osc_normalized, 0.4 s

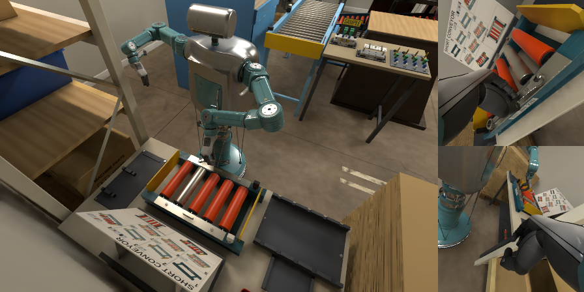R 288 -380 196, 0 0 -100, 31 95 0, 9, tips 17 30 106, 18 64 107, 7 44 75. L 421 276 112, -15 28 -95, -95 -32 6, 9, tips 15 -35 124, 21 -59 125, 4 -59 125. Base. Camera 889 685 941, -51 -40 -76, -63 78 1

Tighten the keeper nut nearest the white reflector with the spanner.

[0.000, 0.000, 0.000, 0.000, 0.000, 0.000, 0.82, 0.000, 0.000, 0.000, 0.000, 0.000, 0.000, 0.000, 0.000, 0.000, -0.012, 0.015, 0.012, 0.000, 0.000, 0.000, 1.00, 0.000, 0.000, 0.000, 0.000, 0.000, 0.000, 0.000, 0.000, 0.000, 0.000, 0.000, 0.000]
